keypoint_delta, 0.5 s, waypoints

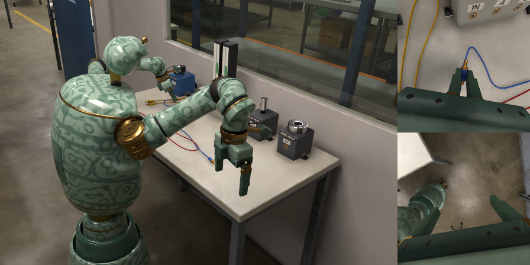R 94 580 799, 0 100 0, 46 0 -89, 110. L -112 792 1787, 43 90 7, 20 -1 -98, 12. Base. Camera 875, 1 49 87, 100 -2 0

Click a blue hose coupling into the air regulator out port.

R500500500 L441511647487500557477499526 B500500500
